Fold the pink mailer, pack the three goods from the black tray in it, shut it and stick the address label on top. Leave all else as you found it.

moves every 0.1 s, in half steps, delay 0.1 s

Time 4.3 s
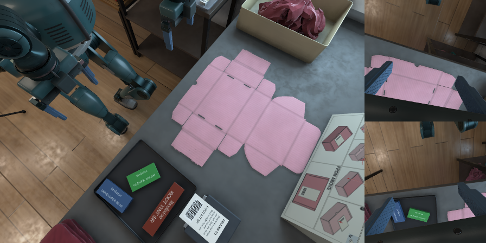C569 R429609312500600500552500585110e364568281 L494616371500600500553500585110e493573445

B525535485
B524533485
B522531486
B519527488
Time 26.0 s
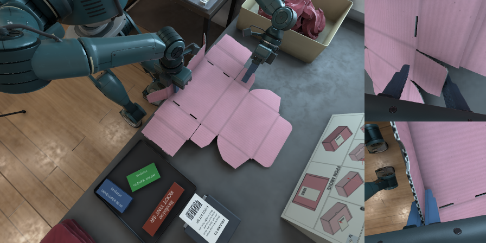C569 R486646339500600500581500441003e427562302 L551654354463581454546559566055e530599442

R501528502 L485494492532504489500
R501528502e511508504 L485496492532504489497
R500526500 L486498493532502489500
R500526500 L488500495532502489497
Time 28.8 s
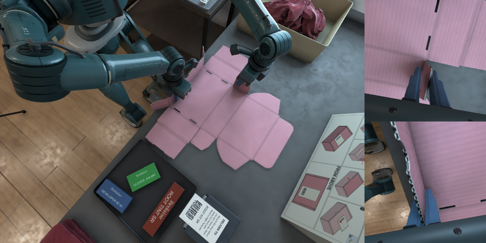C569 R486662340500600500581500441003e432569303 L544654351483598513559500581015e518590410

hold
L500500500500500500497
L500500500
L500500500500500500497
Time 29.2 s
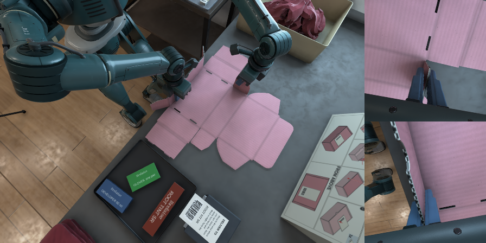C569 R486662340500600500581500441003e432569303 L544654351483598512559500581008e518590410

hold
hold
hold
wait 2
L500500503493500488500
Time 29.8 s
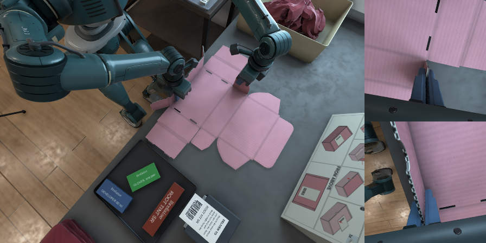C569 R486662340501600500581500441003e432569303 L544654351483598512559500581003e518590410

L495498507485500479500e539464569
L492496509480500473500e537454576
L491498508479500471500
L488498507479500471500
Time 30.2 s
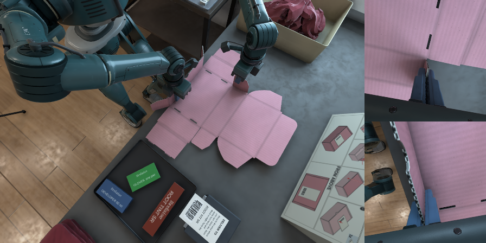C569 R486662340500600500581500441003e432569303 L543653352499600501559500581003e524583422

L489498509479500471500
L488500510479500471500
L486502509480500470500
L486504509480502470500
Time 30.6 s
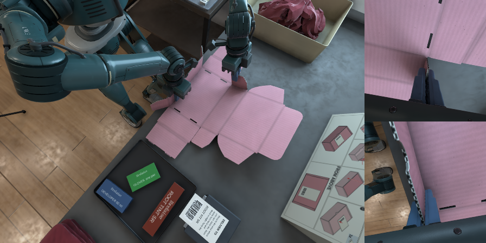C569 R486662340500600500581500442003e432569303 L541652354521596485558500581003e528577434

L486506509480502473500
L488508510480502473500
L486512509481502471500e502498512
L485516510485502476500
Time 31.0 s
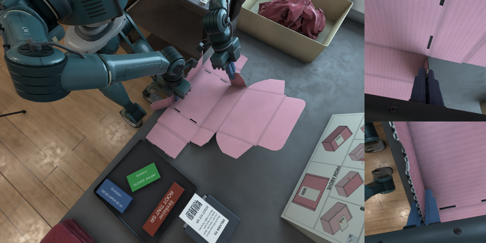C569 R486662340500600500581500442003e432570303 L538652356545583467559500581003e529575441

L482520513487500482500
L477530516492500491500
L474538519
L476546518
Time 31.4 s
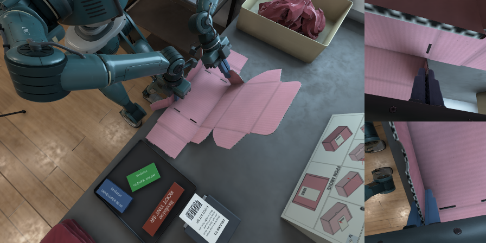C569 R486662340500600500581500442003e432570303 L534655359554575461558501581003e530578442

L479550515
L486544509507502505500
hold
L500518500
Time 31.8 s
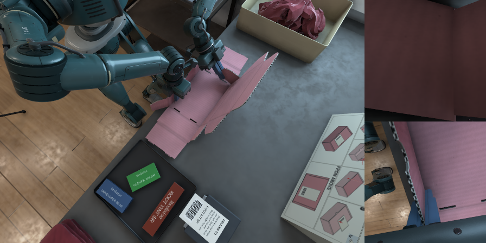C569 R486662340500600500581500442003e432569303 L531660361553575461558500581003e530581441

hold
hold
R502496499500502500540
R502488499500502500540
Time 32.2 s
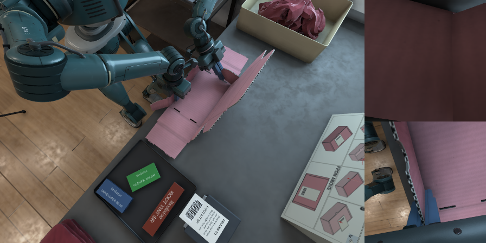C569 R486662340500600500581500442003e432569303 L531660361553576461559500581003e530581441

R502464499502500499540
R502444499
R502434499e484464503
R502436496503502500500
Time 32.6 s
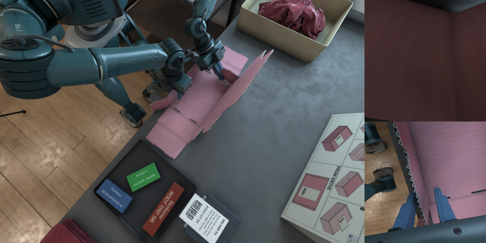C569 R486652339501600500581500441036e429566302 L531660361553576462559500581003e530581441

R504440486513502494500
R507450471527504488500
R510466455534504485500
R513482447536504483500
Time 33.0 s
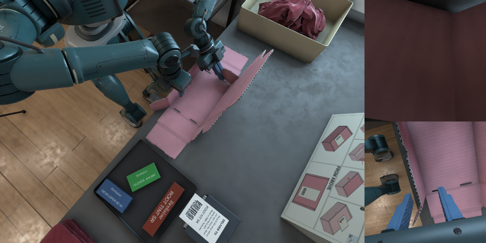C569 R487640335507599513580503440044e420563298 L531660361553576462559500581003e530581441

R514492444536504483500
R514496442536504483500
R513498440534506485500
R511498439534506485500
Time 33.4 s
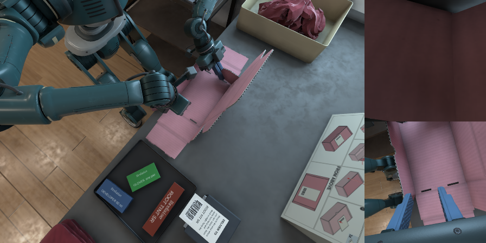C569 R490638321521589541578510439044e405576288 L531661361552576462559500581003e530581441

R511496439536504483500
R514496439536504483500
R517496439536504483500
R520498442533504483500
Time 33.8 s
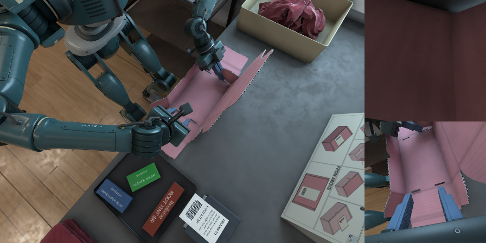C569 R493636308532571562578517440044e402587286 L531661361552576462559500581003e530581441

R528504446533506483500
R539508452534504485500
R545512460533504486500
R547514469528504487500
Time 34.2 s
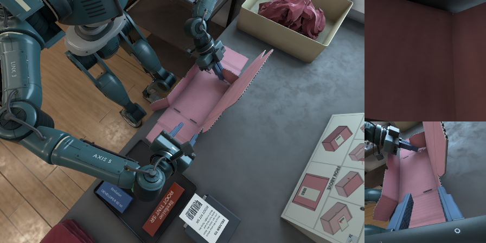C569 R500637298541551575579522443044e408595288 L531661361552576462559500581003e530581441

R545522501521504491500
R547534547509502495481
R547538573e515516511
R544538575e513512510
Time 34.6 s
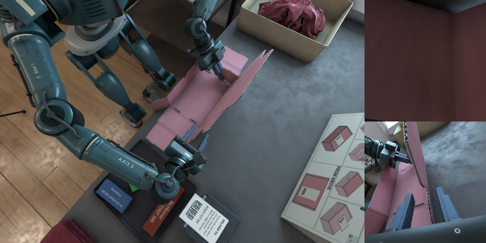C569 R509643303545539580579524444034e420605294 L531661361552576462559500581003e530581441

R532528554e512510508
R514514523
R503502503
R500500497500500500475
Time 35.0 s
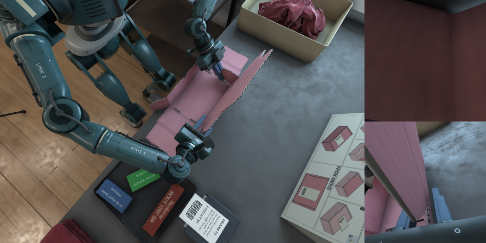C569 R515647312545539580579524444025e423607296 L531661361552576462559500581003e530581441

hold
hold
hold
hold
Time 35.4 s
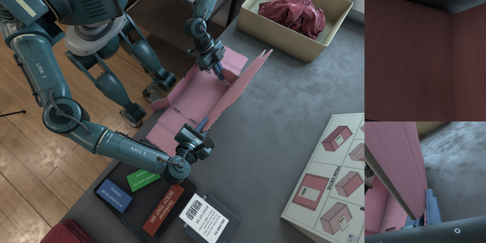C569 R515647312545539580579524444003e423607296 L531661361552576462559500581003e530581441

hold
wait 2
L503508500501500502537
R497502503496500495500
R492502506490500485500
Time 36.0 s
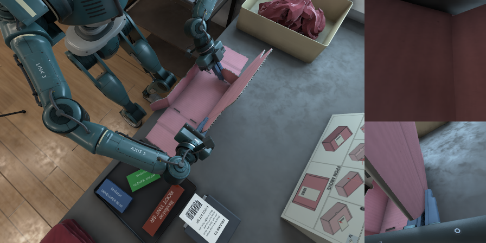C569 R515647312545539580579525444002e423607296 L531661361552576462559501581009e530582441

R488502507485500479500 L491494489505500503500e495486481
R488504507485500479500 L473486473508498509500e491480464
R492506506489500486500 L468484464511498514500e488482458
R495506504494500492500 L476490465511498517500e488488461
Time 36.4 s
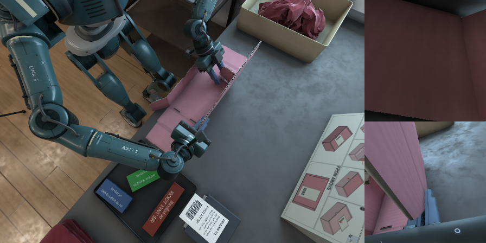C569 R513647313551540576581508442002e414606291 L527660357548580465558500581040e529579435

L486496467511500517500
L493498467513500518500
L501498463510500515500
L512500459506502511500
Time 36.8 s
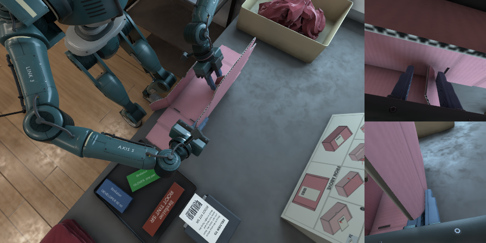C569 R512647313552540576581506442002e413606291 L525659351539588473558500582040e527578430

L514500467504502505500
L508500485501500502500
L502500496
hold
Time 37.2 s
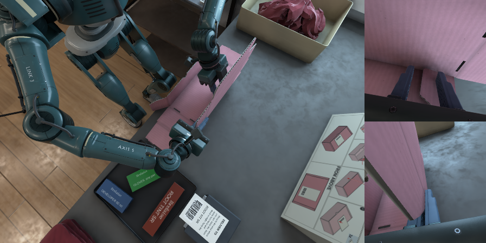C569 R512647313552540575581506442002e413606291 L527659345534591476558500581040e525579425

hold
hold
hold
L498494501501500502500
L488464510505500506500
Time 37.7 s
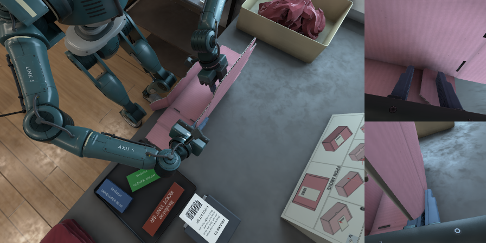C569 R512647313552540575581505442002e413606291 L527659345534591475558500581040e525579425

L474432522508500509460e499454521
L464422538509500514500e501450533
L458430553510500515500e504456546
L458456571510500515500e507470552
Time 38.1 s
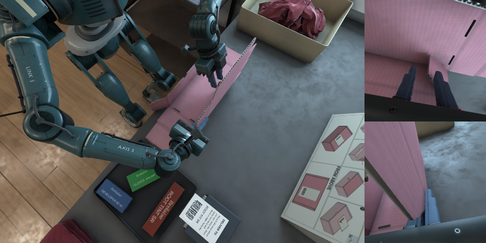C569 R512647313552540576581505442002e413606291 L522647349529594480558500581026e526572430

L461480584511500514500e510482562
L462490592511500514500e511492566
L461494594510500515500e508494569
L461502594510500515500
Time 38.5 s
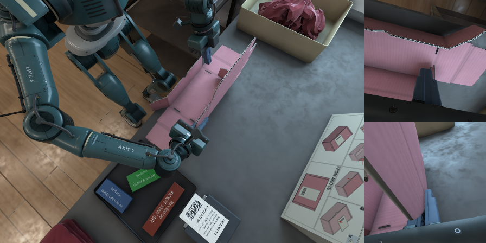C569 R512647313552540575581505442002e413606291 L512640369518598487558500581000e528567447

L465514589511500514500
L473546564511500514500
L482580538511498514500
L491596518511498514500e511546485
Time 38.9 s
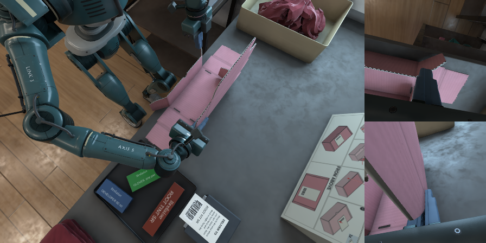C569 R512647313552540575581505442002e413606291 L506646385508600494558500581000e530572455

L501590507509500514500e507540481
L530556509505500509500e505528506
L560518510
L571500495500500500500
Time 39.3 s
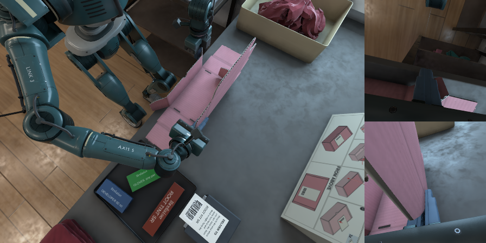C569 R512647313552540576581506442002e413606291 L507661387500600500558500581000e531578453

L568498472
L553500451
L539500437
L515500428e495500434
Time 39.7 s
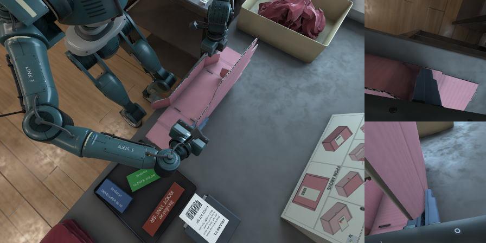C569 R513647313552540575580505441002e413606291 L521662382500600500558500581000e531580452

L491500427
L468498436
L448500447
L434500467
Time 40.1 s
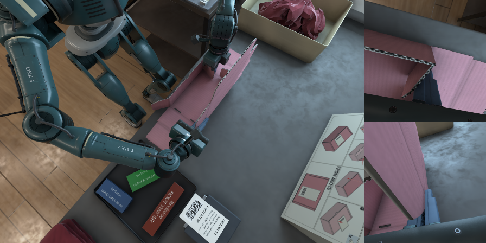C569 R512647313552540575581505442002e413606291 L519662366500600500558500581000e529581435

L433500488
L456500497
L492500499
L538498508e503494513
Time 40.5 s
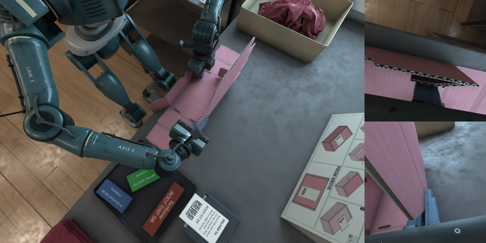C569 R512647313552540576581505442002e413606291 L508662363500600500558500581000e528581431

L573496520
L580490537495500504500
L572482552489500509500
L567472556482500513500
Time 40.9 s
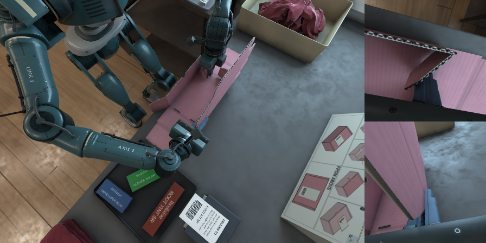C569 R512647313552540576581505442002e413606291 L520660367499600499558502581000e530580439

L563466551477500516500
L562464550476500518500e498508598
L563464554476500518500e491506593
L556466558476500518500
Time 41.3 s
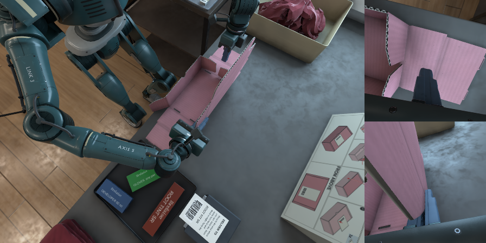C569 R512647313552540576581505442002e413606291 L534653379488598483557521580000e531582461

L552468563476500518500
L547470570476500518500
L541474565477500516500
L524484542485500510500
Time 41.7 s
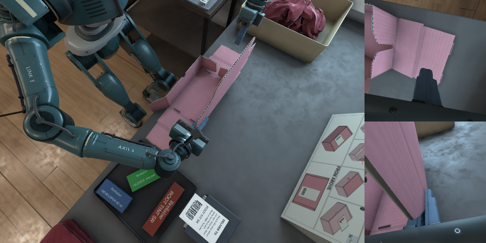C569 R512647313552540576581505442002e413606291 L547645395474589463551545573000e526587483

L509496514
hold
hold
hold
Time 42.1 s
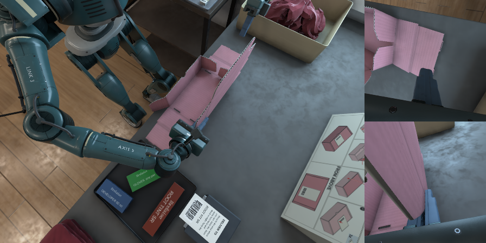C569 R512647313552540576581505442002e413606291 L549644398471587459550550570000e525587484

hold
R496500495508500494500
R492492491518500487500 L500502500
R491486486521500485500
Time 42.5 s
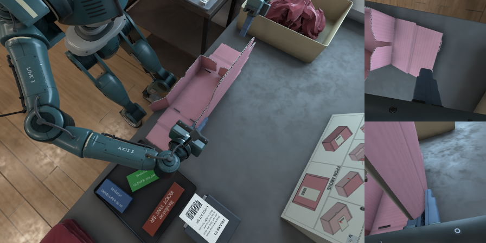C569 R512646313553536577581505442002e413607291 L549644398471587459550550571000e525587484

R491486486521500485500 L497502497
R491488486523500484500 L484500477
R493490488520500483500 L470498455500500500515e508488478
R499502498506500495500 L471494456e510486474
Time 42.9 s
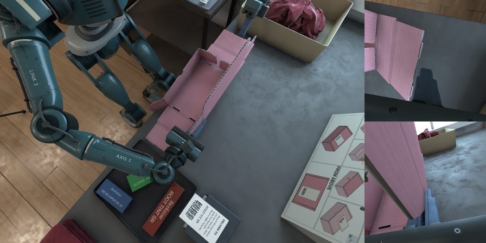C569 R510642310555516582582505443002e412613293 L546644393471587459550550571000e526586482

R506514508489500506500 L480490470503500500500e506490482
R510518515482500513500 L482488476503500500500e506494482
R510516515482500513500 L482490476503500497500
R509516514480500514500 L482490476
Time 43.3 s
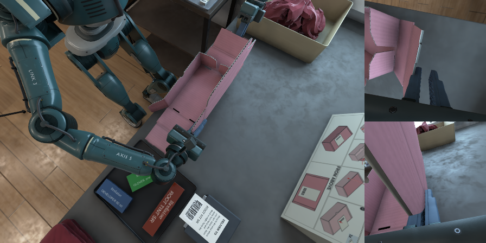C569 R511645311554528579582506442002e412611292 L542642388472587461550549571015e527585479

R507516512479500512500 L482486476505500496515
R505512506486500509500 L481476471515500490500
L479468468524500482526
L475470464529500479500
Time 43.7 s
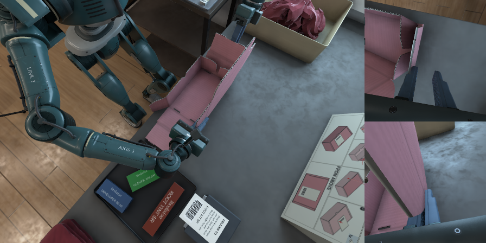C569 R513647313552539576581506442002e414607291 L537637381479593470554536576036e529579470

R499508498496500501500 L475474464530500480522
L475480464530500480500
L478486467529500479511
L478504467524500482500
